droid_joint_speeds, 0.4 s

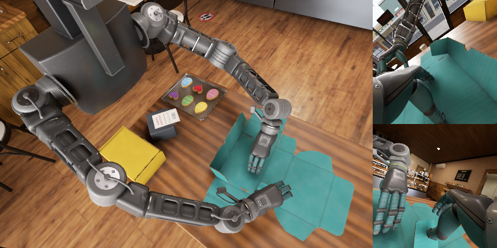R joints 74 10 -106 41 8 32 88, 702 60 67, 10 59 -80, 51 66 55, 41, tips 14 18 124, 21 74 125, 4 74 125, -12 75 122. L joints 46 33 -48 76 82 -70 -58, 588 157 17, 2 0 -100, -17 99 0, 96, tips 15 12 123, 21 -106 124, 4 -105 125, -13 -107 122. Torso joints 325. Base. Camera 698 -240 839, -44 36 -82, 77 63 -14

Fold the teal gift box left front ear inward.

[0.01, 0.22, 0.01, 0.07, -0.03, 0.15, -0.02, 0.58, 0.000, 0.000, 0.000, 0.000, 0.000, 0.000, 0.000, 0.000, 0.000, 0.000, 0.000, 0.000, 0.00, 0.00, 0.00, 0.00, 0.00, 0.00, 0.00, 0.00, 0.000, 0.000, 0.000, 0.000, 0.000, 0.000, 0.000, 0.000, 0.000, 0.000, 0.000, 0.000, 0.000, 0.000, 0.000, 0.000]
